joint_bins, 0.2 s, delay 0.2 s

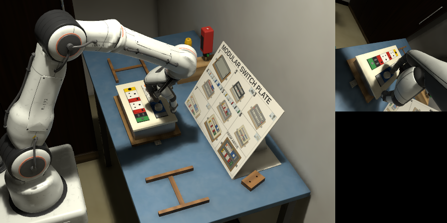R joints -14 21 106 24 68 -149, 538 249 122, 21 4 -98, -44 90 -6, 42, tips 22 24 177, 21 113 179, 9 62 105, -14 57 93, -30 55 84. Torso joints 496. Base. Camera 189 -877 1155, 23 70 -67, 95 -31 -1

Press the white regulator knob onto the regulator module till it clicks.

126 112 139 125 131 132 106 128 128 128 128 127 128 128 128 128 128 128 128 128 128 128 128 128 128 128
